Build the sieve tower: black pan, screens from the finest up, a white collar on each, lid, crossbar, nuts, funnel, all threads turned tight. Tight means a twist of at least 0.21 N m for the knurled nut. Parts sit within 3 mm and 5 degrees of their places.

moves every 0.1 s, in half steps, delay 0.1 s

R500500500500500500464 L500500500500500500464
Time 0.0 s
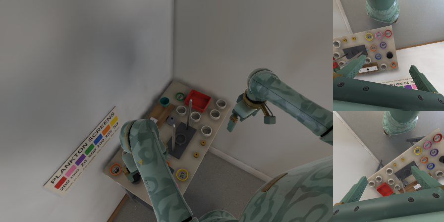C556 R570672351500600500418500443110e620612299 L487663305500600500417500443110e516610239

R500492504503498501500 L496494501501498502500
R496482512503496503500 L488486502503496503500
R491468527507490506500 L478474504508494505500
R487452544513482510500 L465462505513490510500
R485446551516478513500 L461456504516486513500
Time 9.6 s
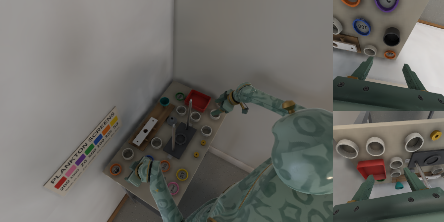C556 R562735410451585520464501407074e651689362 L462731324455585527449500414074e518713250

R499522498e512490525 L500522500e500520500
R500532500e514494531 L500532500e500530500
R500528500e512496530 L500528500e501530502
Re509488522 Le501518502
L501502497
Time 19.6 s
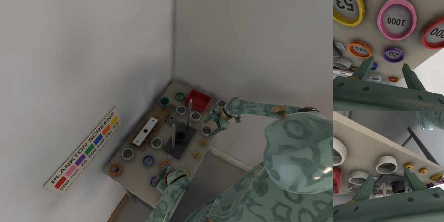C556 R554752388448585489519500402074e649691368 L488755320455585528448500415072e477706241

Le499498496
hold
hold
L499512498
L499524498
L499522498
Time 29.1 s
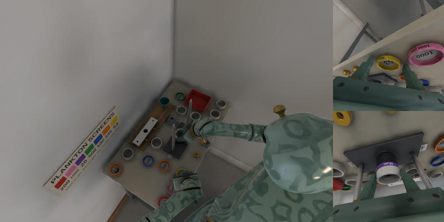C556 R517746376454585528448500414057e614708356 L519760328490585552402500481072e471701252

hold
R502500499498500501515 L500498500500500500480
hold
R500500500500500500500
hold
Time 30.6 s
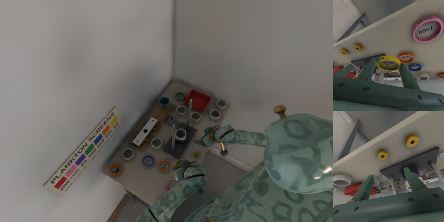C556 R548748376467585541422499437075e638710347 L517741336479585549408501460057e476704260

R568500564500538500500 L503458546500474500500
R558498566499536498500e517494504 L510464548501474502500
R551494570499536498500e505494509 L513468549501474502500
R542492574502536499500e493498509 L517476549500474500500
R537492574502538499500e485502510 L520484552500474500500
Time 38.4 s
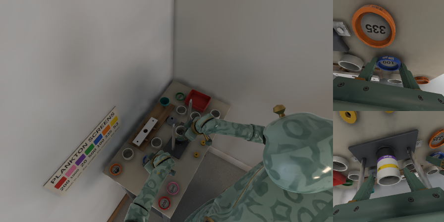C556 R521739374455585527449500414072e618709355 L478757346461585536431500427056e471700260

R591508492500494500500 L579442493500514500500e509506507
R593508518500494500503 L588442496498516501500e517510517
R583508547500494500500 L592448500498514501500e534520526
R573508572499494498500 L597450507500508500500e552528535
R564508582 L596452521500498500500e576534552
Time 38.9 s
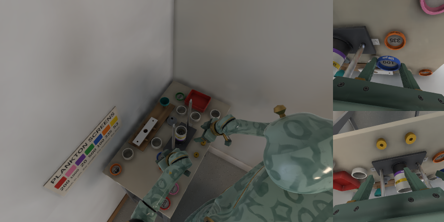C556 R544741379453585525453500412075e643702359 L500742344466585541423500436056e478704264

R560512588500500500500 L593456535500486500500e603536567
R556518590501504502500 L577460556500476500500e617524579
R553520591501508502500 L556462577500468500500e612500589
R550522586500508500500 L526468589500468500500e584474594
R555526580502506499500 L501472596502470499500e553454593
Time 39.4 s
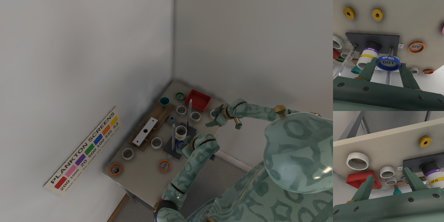C556 R560746403454585526451499413075e653692364 L520731359459585533437500422056e506706287

R547528561502504499500 L490482583503478501500e523450575
R534524538 L485492560503488501500
R518514519 L484498532
L492498512
R500500500 L496498501
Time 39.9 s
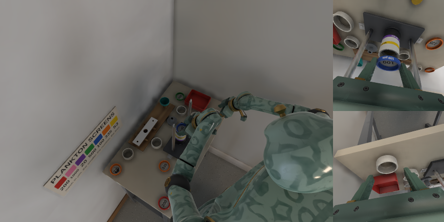C556 R569752415455585527449500414075e656690365 L519728376455585527448500414056e509698299

hold
hold
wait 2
R500500496
hold
hold
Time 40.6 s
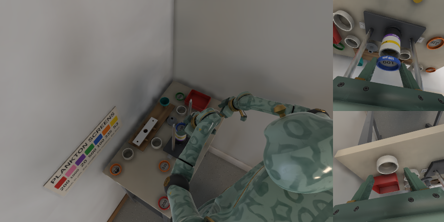C556 R569752415455585527449500414075e656690365 L518728376455585527448500414056e509698299

R500502500 L500502500
R498518501 L498514501
R496534501 L498524501
R498536501 L497526499
R500528500 L499520498
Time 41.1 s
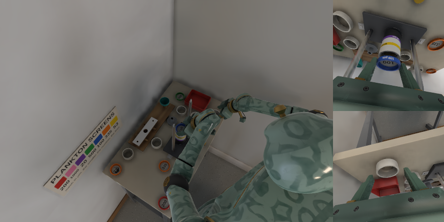C556 R569757415455585527449500414075e653693364 L518732376455585527448500414056e508698298

R502516499 L499510498
R502504499
hold
hold
hold
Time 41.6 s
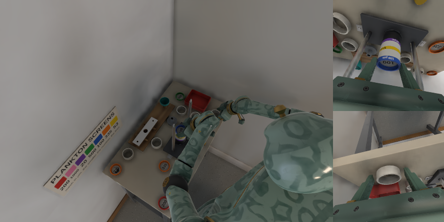C556 R569760415455585527449500414075e653693363 L518734376455585527448500414056e508698298

hold
hold
R501498502
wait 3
R499500498500500500477 L500500500500500500516
hold
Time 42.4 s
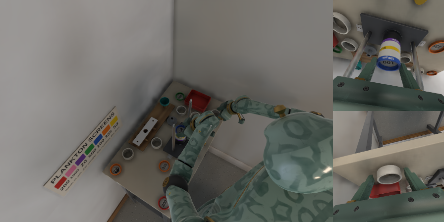C556 R569760415455585527449500414058e653693364 L518734376455585527448500414072e508698298

hold
hold
R500494500 L504492494500502500500
R499482498 L512482487500504500500
R492468490 L520472469500510500500
R480456476 L526464447500516500500e504532462
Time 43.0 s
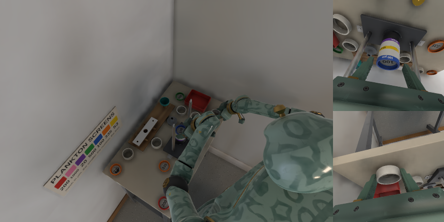C556 R569758415455585527449500414057e654692364 L520731374456585529446500416072e509701295

R467448464 L523472427500522500500e495540444
R457446455 L511494412498526501500e478544427
R451448451 L495516405498530501500e450536416
R450450449 L483534408498532501500e418520412
R449452447 L476544411498534501500
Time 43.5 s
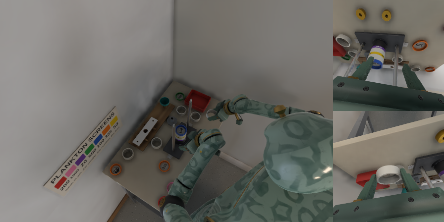C556 R558744404455585527449500414057e650694365 L522729352464585539427500431072e498710275

R451454446 L469550414498536501500
R449454447 L460550419500534500500
R447456446 L454550419499532498500e392448409
R445460446 L447548420497530499500e402436409
R443464447 L442544424498528501500e420432409
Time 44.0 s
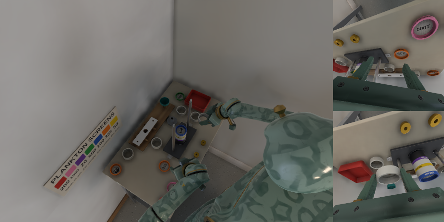C556 R544731390455585527449500414057e637699365 L512742330478585548410500457072e469699251

R438470447498502501500 L445538420500522500500e437434409
R434480451 L450530416500514500500e454438410
R429488461500500500500 L459526411e471444415
R427494473 L473524408
R438498485 L488522419
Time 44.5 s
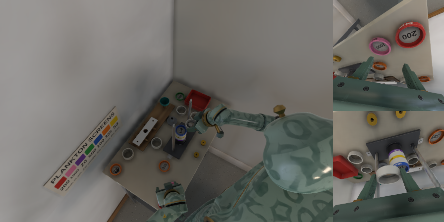C556 R525726377455585527448500415057e616703363 L498752307484585551404500471072e458683227

R459498494 L497518443
R478500500 L501510470
R492500501 L502504489
hold
hold
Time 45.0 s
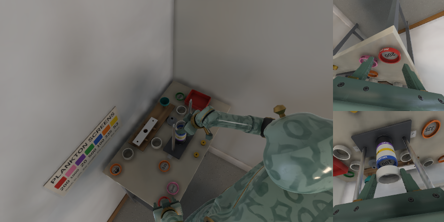C556 R517726376455585527448500415057e610703363 L498755296484585551404500470072e458681221

hold
R502512499 L500512500
R502524499 L501524497
R502524499 L501524497
R500518500 L502518499
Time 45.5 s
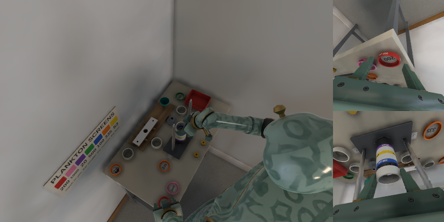C556 R517730376455585527448500415057e611704362 L498759296484585551405500470072e459682222

R500510500 L500512500
hold
hold
hold
R500500500500500500515 L499498498500500500480
hold
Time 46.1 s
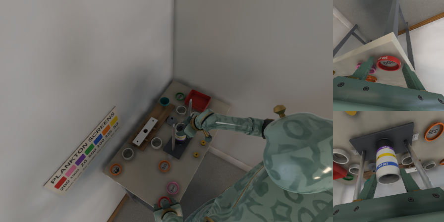C556 R517731376455585527448500415059e611704361 L498760296484585551405500470064e460683222

hold
hold
R509498495500498500500 L503492501
R521498488500492500500 L503478501500500500495
R542500481500484500500 L507460512
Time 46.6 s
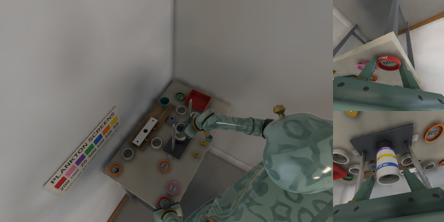C556 R519731375454585526450500413072e614704362 L498758296484585550405500470057e459682221

R567502474500476500500 L518446534500496500500
R581508477500470500500 L527440554500492500500e503530546
R581514488500466500500 L532442567500490500500e513544566
R575522505500466500503 L532446576500488500500e523554577
R567526523500466500500 L530448578500486500500e532556582
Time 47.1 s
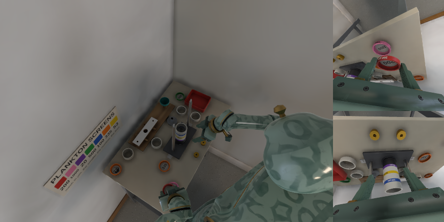C556 R539734371449585513476500403075e639699365 L505743311481585549407500463057e462691235

R553524537500464500500 L523446577500484500500e537552584
R540518549500464500500 L516442575500482500500
R529510557500466500500 L512440575500480500500
R521504560500466500500 L513440577501478502500
R513502561500466500500 L520446578501474502500
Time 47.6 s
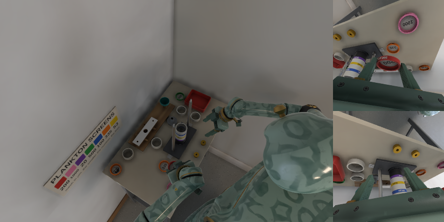C556 R549738384447585495509500400075e649688371 L510727332473585545415501448057e475703259

R506500560502466499500 L531456580501470502500e602534598
R499498558502464499500 L539468579501470502500e613524591
R491496559500464500500 L546478581501470502500e615512586
R481504557500466500500 L545490583501470502500e595490585
R468518551502466499500 L537496589503470501500e561466586
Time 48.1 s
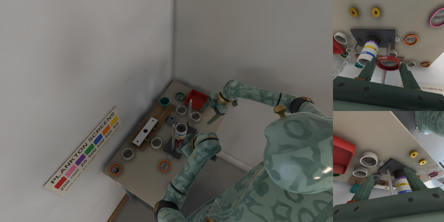C556 R548739401452585478541500409075e638685378 L520720355461585535433500426057e505708284

R463536542502466499500 L515500589503474501500e524450583
R465552537502466499500 L488504586502478499500e493440576
R475556529502472499500 L474504570502484499500e479446557
R485544521502482499500 L473502547503492501500
R494526513502490499500 L479502523503496501500
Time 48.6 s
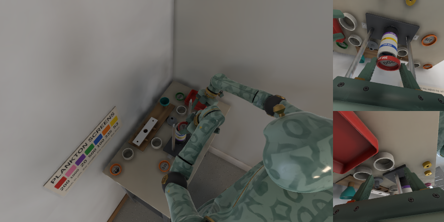C556 R541751411459584465564500424075e612686379 L519720375455585527448500415057e507695301

R500510504 L488502507
hold
hold
R500500500
hold
hold
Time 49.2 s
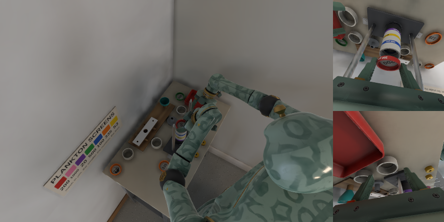C556 R540752411460585465566500425075e610686379 L518721376455585527448500414057e505694302

R499518498 L500512500
R497536499 L498524501
R497538499 L498526501
R498528501 L500520500
R500514500
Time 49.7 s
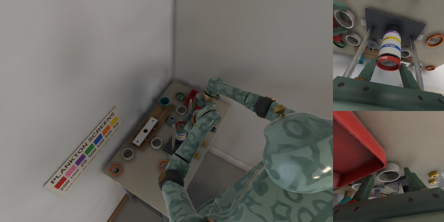C556 R540760411460585465566500425075e604686377 L518726376455585527449500414057e504694301

L501502497
hold
hold
R500500500500500500477 L500500500500500500515
hold
R499498498
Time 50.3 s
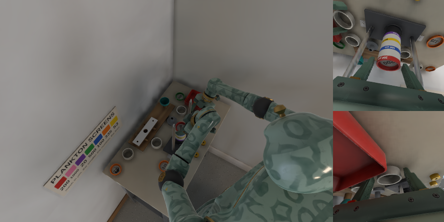C556 R540760411460585465566500425056e603686377 L518726376455585527448500414072e504694301

hold
R502496499 L503496497
R502484499500504500500 L508494493500502500500
R501466497500508500500 L516492487500504500500
R505444490500518500500 L528486472500508500500e509516486
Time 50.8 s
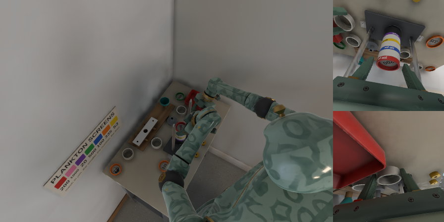C556 R540757411459585467563500423056e608687378 L519725375455585528447500415072e505695300

R510430477500528500500 L538482460500510500500e515526477
R512430465498532501500 L533486453500512500500e514532469
R510436460498534501500 L523494450500514500500e507534463
R507442458498534501500 L504508449498514501500e486528458
R507448457498534501500 L487522451498514501503
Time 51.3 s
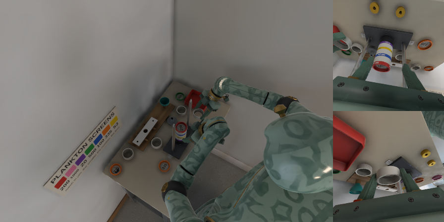C556 R542739403451585481537500407056e632686379 L526723362459585533437500422072e506703291

R504454455499534503500 L471534453500518500500
R502458454499534503500 L458544454500522500500
R497458454498534501500 L454548454500524500500
R494460451497534499500 L457550455500524500500e410480445
R491462450498534501500 L457552457500522500500e419476446
